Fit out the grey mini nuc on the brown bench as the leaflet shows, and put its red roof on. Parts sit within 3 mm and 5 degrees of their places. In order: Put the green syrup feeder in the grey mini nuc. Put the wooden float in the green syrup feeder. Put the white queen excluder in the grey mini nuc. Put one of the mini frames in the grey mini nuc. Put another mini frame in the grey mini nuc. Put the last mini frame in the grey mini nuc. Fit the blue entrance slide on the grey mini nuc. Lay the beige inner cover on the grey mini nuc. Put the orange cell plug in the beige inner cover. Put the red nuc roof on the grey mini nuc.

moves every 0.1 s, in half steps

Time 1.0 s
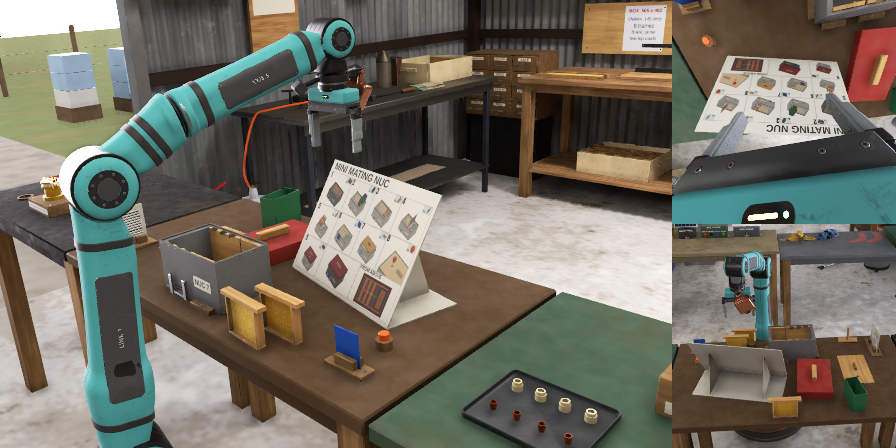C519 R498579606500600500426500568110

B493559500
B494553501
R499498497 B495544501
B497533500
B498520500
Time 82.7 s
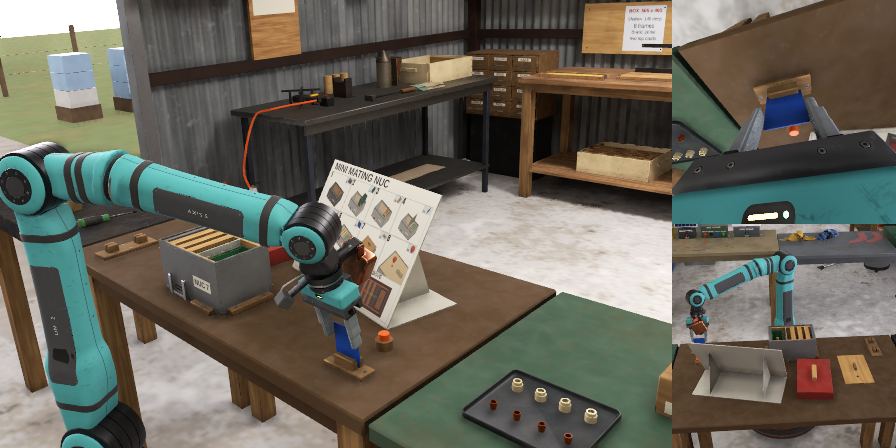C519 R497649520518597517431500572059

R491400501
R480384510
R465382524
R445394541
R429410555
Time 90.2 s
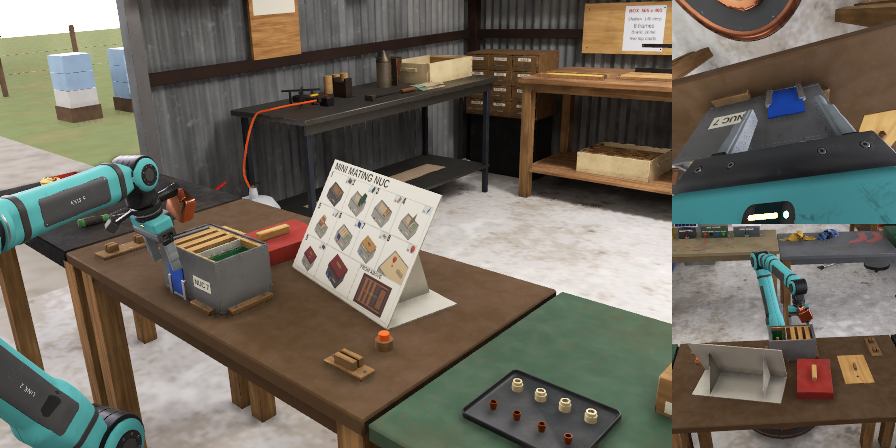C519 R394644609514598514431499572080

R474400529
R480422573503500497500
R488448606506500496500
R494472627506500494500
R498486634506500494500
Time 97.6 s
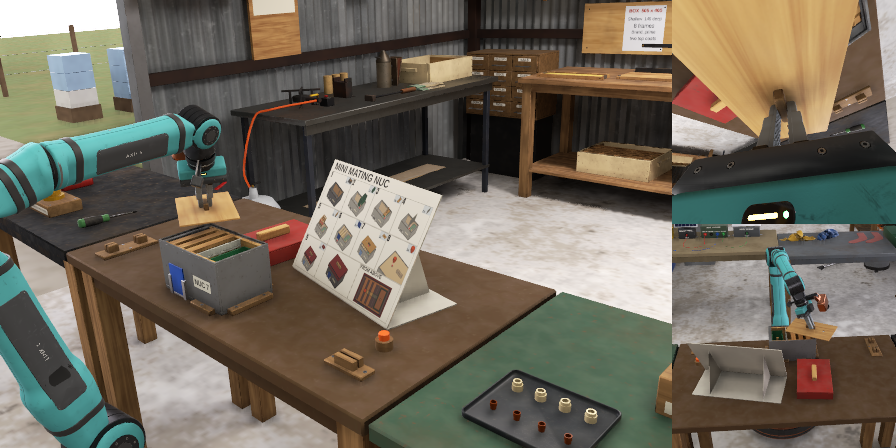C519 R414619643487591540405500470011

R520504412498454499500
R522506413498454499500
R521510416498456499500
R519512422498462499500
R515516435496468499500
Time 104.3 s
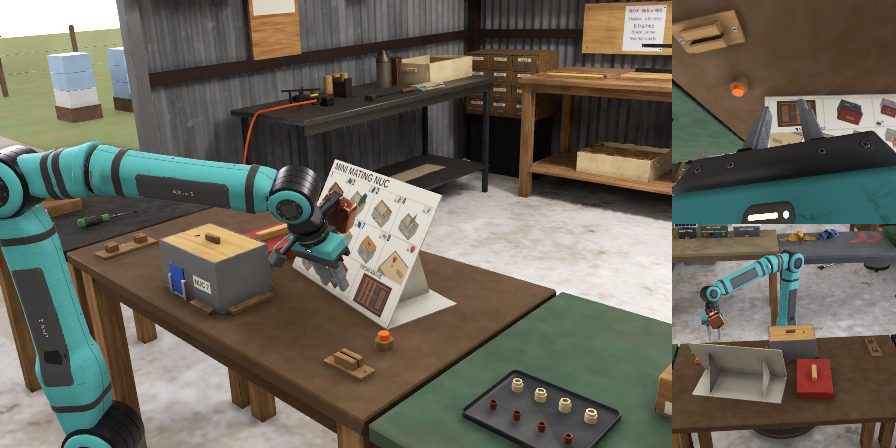C519 R496636549528591529429499570036

R577538433499542497500
R575544438499540497500
R570548447500536500500
R555546467500526500500
R537542483498516499500
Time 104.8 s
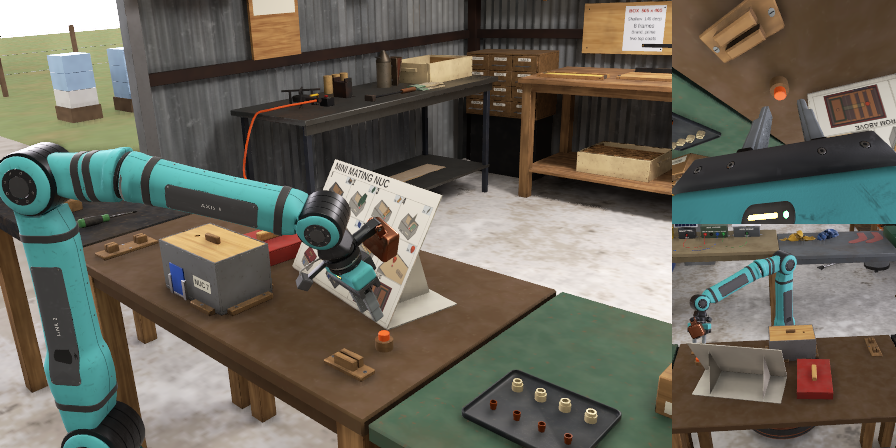C519 R512647537534591521450499587036

R518530495
R508518501
R503508503
R499502502
hold
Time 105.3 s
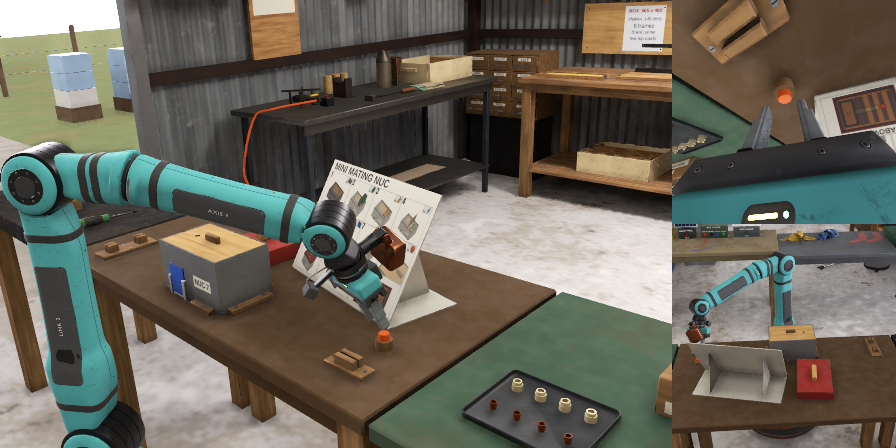C519 R514651537535591520452500588036

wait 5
R497496501
hold
hold
R496498501
hold
R497500501500500500510
R503512503
R509526505
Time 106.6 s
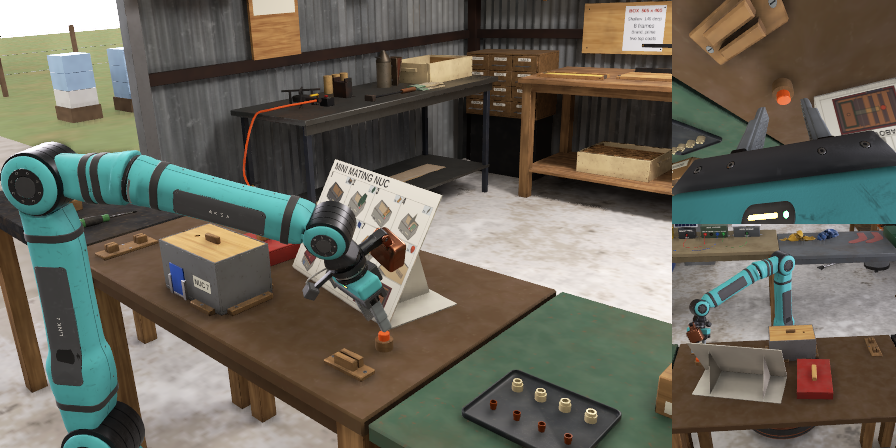C519 R514651538535592519452500587046

R514536509
R514538509501500498500
R510530508
R505518504
R501506503
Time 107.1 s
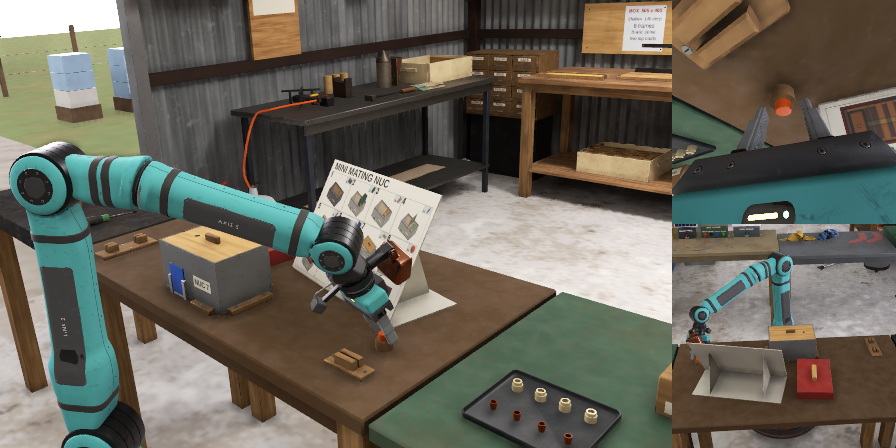C519 R517659539536591520452500587046

hold
R498498499
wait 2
R498496499500500500460
R498496499500500500460
R498498499500500500460
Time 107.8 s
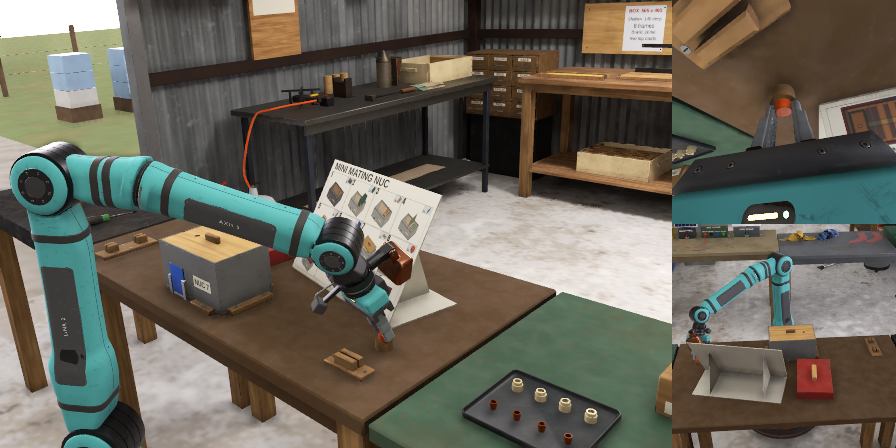C519 R518659539536591520452500587021

R496498501500500500479
hold
hold
R498498499
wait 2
R498480499
R497456501
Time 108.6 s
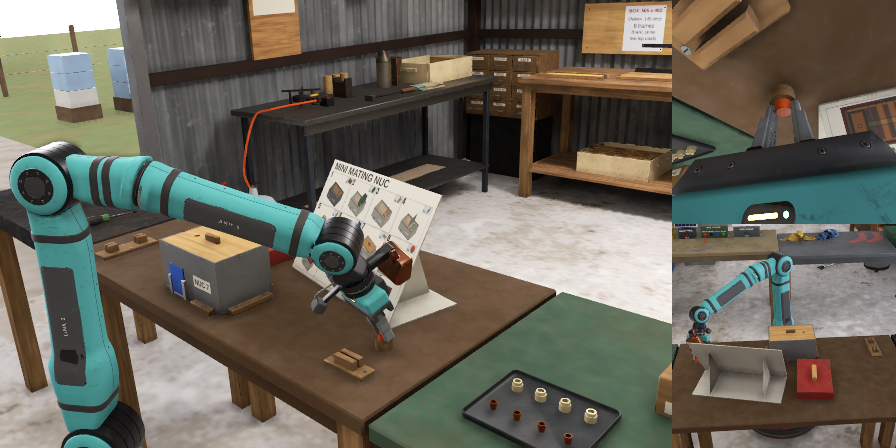C519 R517659539536591520452500587020

R493422502
R487400508
R468394525
R448400544
R426416560
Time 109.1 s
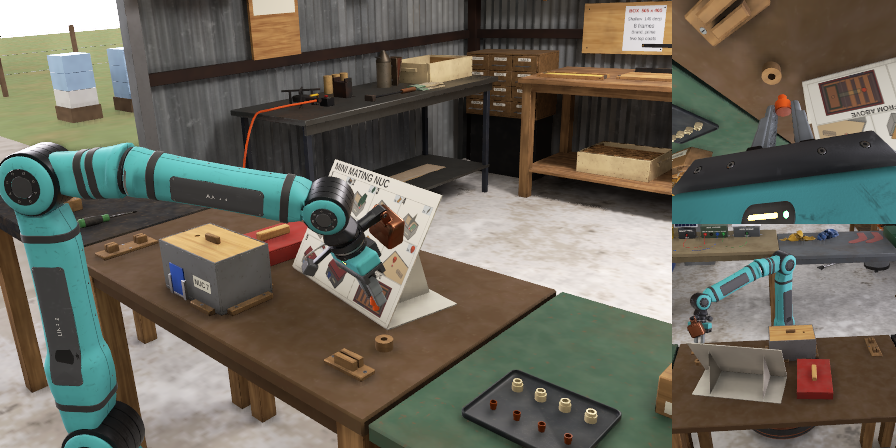C519 R513639543536591520452500588020

R414430569
R406446574
R405454578
R402462580
R402466581
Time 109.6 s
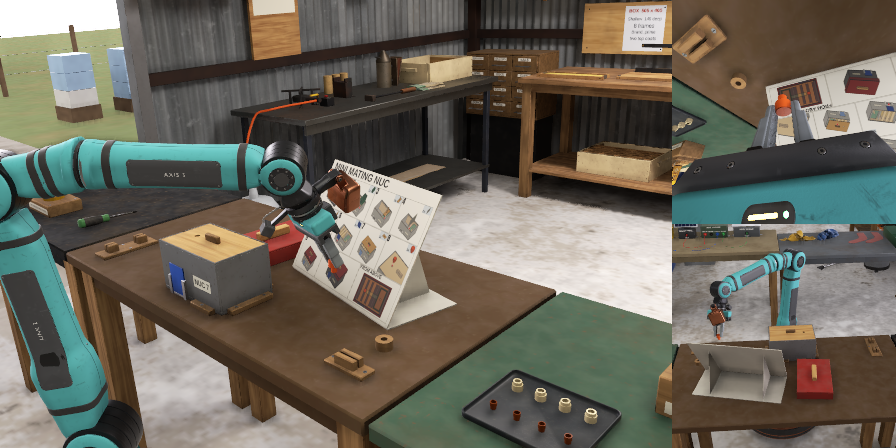C519 R492626561536591519452501588020

R400470581
R400474581
R399478583
R399480583
R399482583
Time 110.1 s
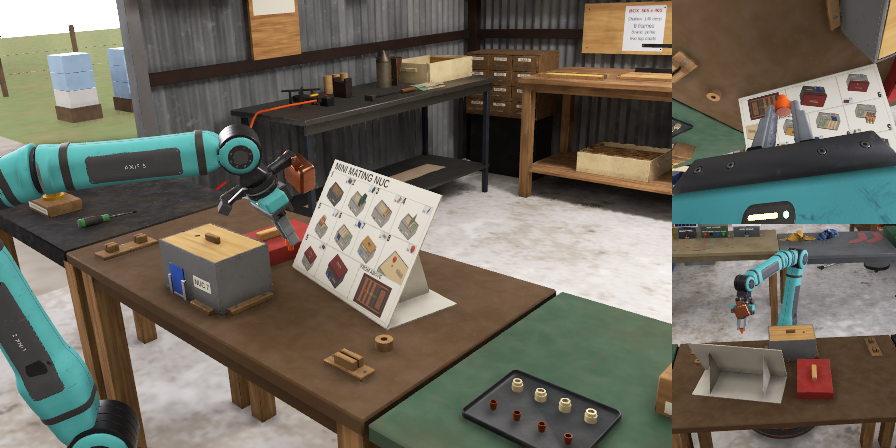C519 R472621578536591519452501588020

R400484581
R402486581
R404486580
R407488577
R411490574
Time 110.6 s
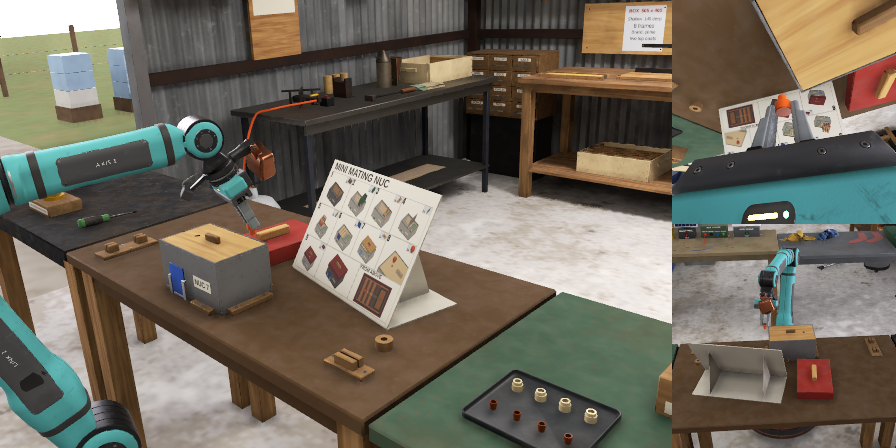C519 R447618598536591519452501588020

R413492572
R416494571
R416496571
R416500571
R416502571
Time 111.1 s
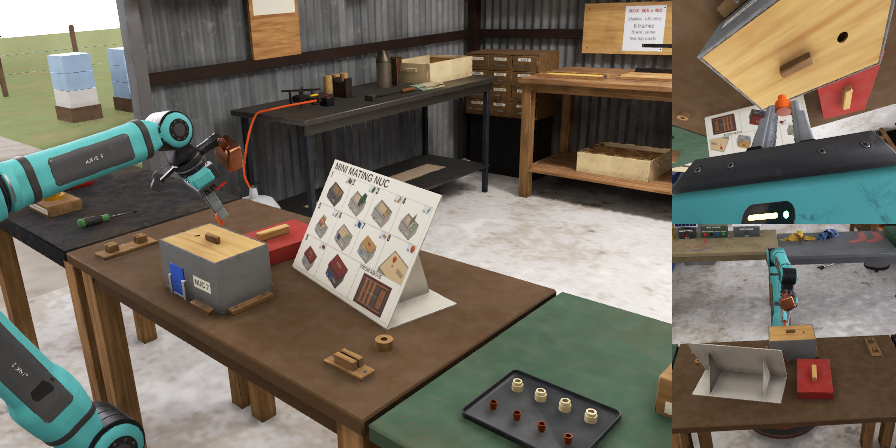C519 R429617613536591519452501588020

R417510572
R418518570
R433528558
R453534539
R476532522
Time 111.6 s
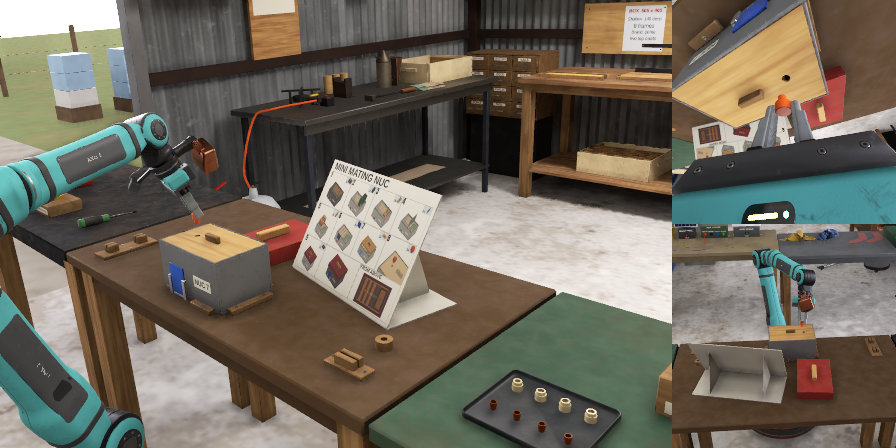C519 R412620627536591519452501588020

R491524510499500502500
R497514503
hold
hold
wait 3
R501500498
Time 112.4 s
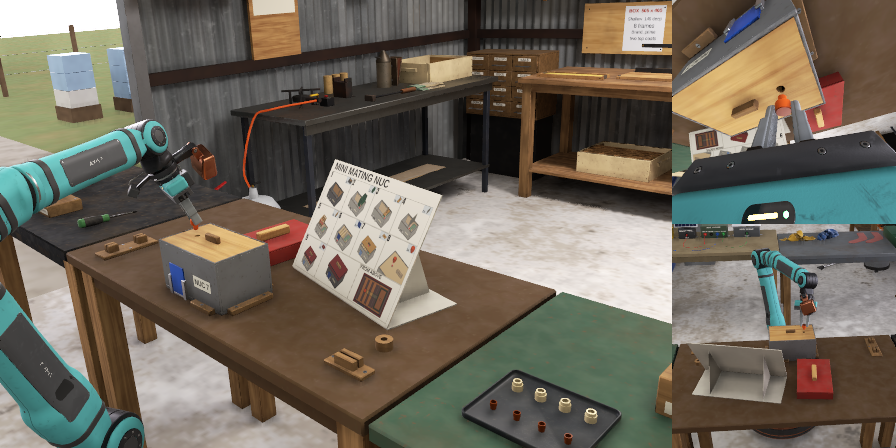C519 R410625629535592519452500588020

hold
R501500498
hold
hold
R500506500499500502500
R500512500
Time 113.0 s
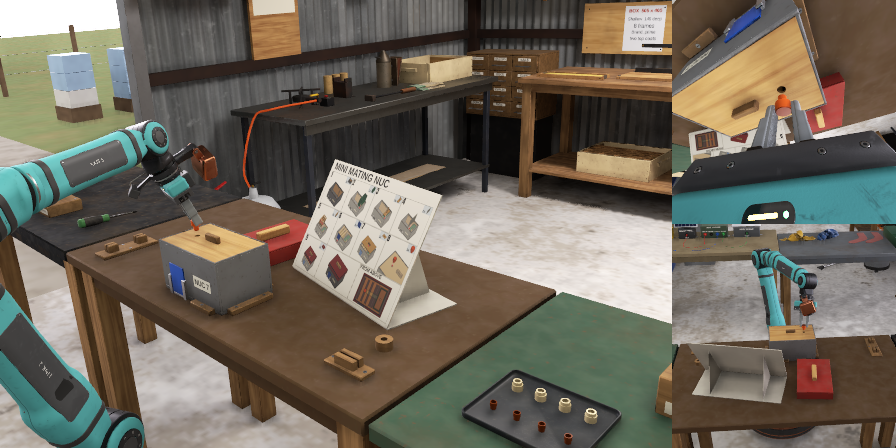C519 R411626629535592519452500588020

R500516500501500504500
R498516499
R498516499
R498516499
R500514500
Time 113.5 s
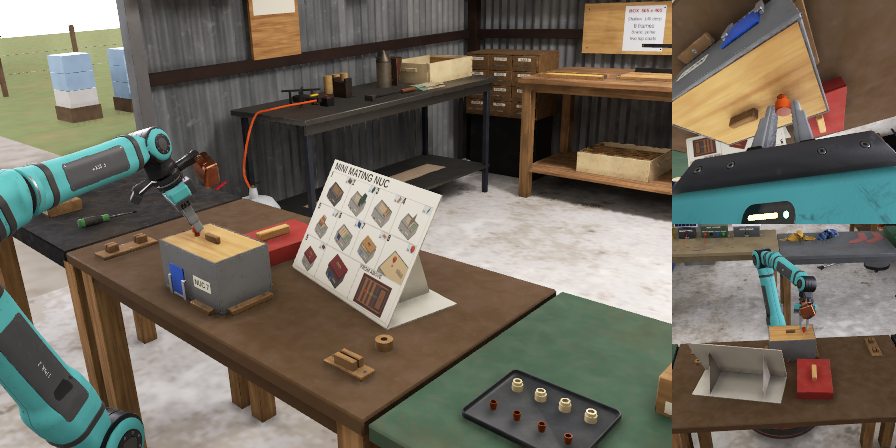C519 R411630629533592519452499588020

R500516500
R500520500
R500524500
R500524500
R502522501
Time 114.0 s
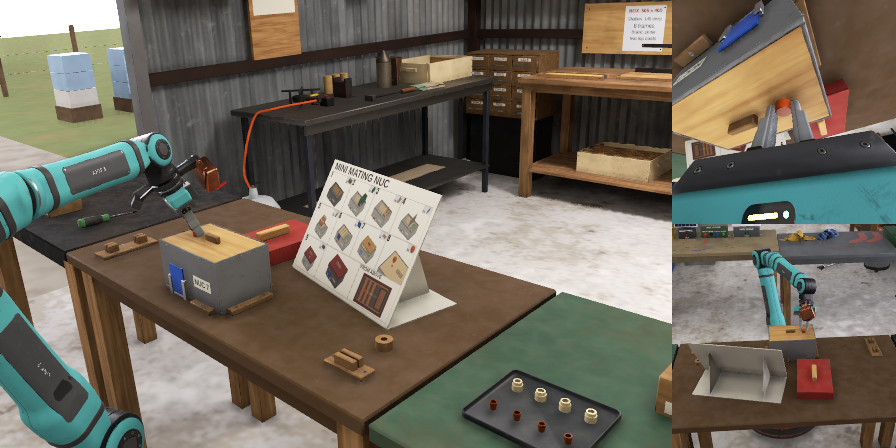C519 R411632629534592520452499588021

R502520501
R502518501
R500514500
R500510500
R500506500
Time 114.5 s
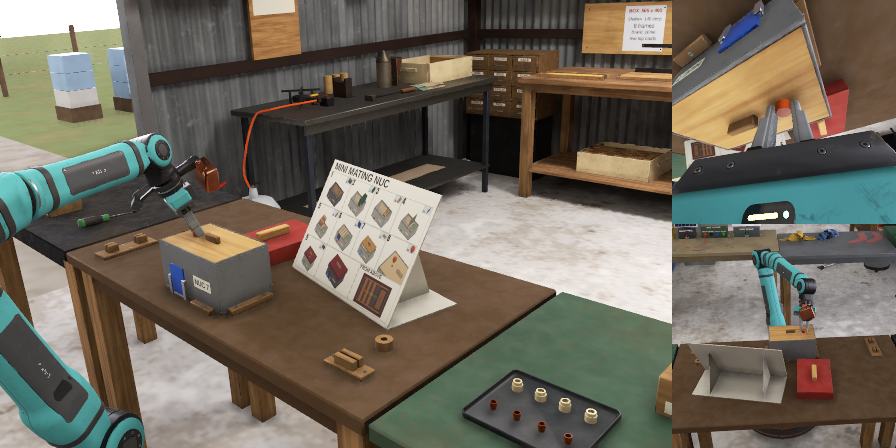C519 R411633629534592520452499587021

R500504500
hold
hold
R500498500500500500500
hold
